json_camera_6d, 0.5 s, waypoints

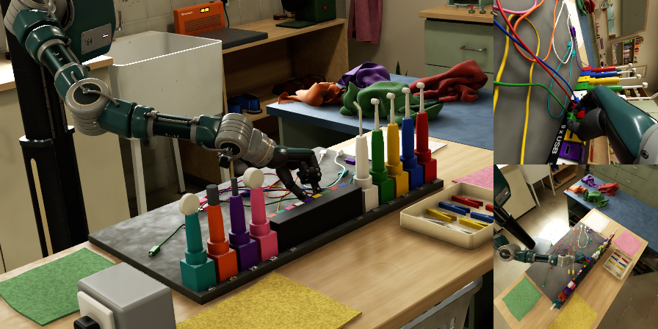R 143 69 1675, 53 84 -8, 70 -38 61, 3, tips 17 34 124, 17 59 125, 7 45 63, -10 43 56, -22 42 51. Base. Camera 710, -8 -94 -34
{"arm": {"position": [0.143, 0.069, 1.675], "rotation": [-0.481, 0.382, 0.789, 0.695, -0.382, 0.609], "gripper": 0.003, "thumb": [0.017, 0.034, 0.124], "index": [0.017, 0.059, 0.125], "middle": [0.007, 0.045, 0.063], "ring": [-0.010, 0.043, 0.056], "little": [-0.022, 0.042, 0.051]}, "base": [0.000, 0.000, 0.000]}

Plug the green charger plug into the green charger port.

{"arm": {"position": [0.148, 0.072, 1.667], "rotation": [-0.474, 0.386, 0.792, 0.699, -0.382, 0.605], "gripper": 0.000, "thumb": [0.019, 0.065, 0.109], "index": [0.022, 0.028, 0.109], "middle": [0.007, 0.045, 0.063], "ring": [-0.010, 0.043, 0.056], "little": [-0.021, 0.042, 0.052]}, "base": [0.000, 0.000, 0.000]}
